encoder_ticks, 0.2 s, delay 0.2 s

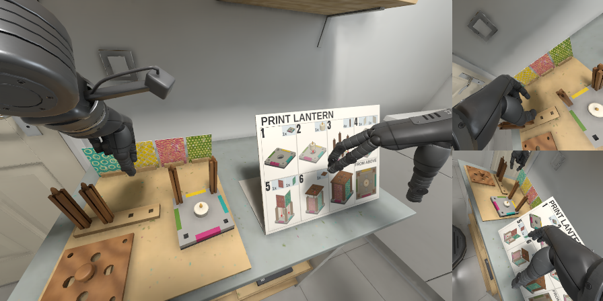R joints 134 85 -71 118 121 -93 0, 356 -318 207, 0 0 -100, 71 71 0, 96, tips 15 -12 123, 21 106 124, 4 106 125, -13 107 122, -28 104 102. L joints 151 37 -103 115 93 -87 86, 481 122 188, 1 0 -100, -98 -20 -1, 15, tips 15 -26 125, 15 -68 125, 6 -43 74, -10 -41 64, -21 -39 58. Torso joints 130. Base. Head -10 21. Camera 214 -19 397, 80 -17 -58, -18 -98 4
3571,3015,1242,3392,3420,992,2046,96,15,-12,123,21,106,124,4,106,125,-13,107,122,-28,104,102,3769,2467,873,3351,3104,1063,3023,15,15,-26,125,15,-68,125,6,-43,74,-10,-41,64,-21,-39,58,130,0,0,2048,1929,2289

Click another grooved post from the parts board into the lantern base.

3572,3016,1243,3389,3420,990,2044,96,15,-12,123,21,106,124,4,106,125,-13,107,122,-28,104,102,3757,2669,891,3421,3077,1048,2868,15,15,-26,125,16,-68,125,6,-43,75,-10,-41,65,-21,-39,59,129,0,0,2048,1929,2289
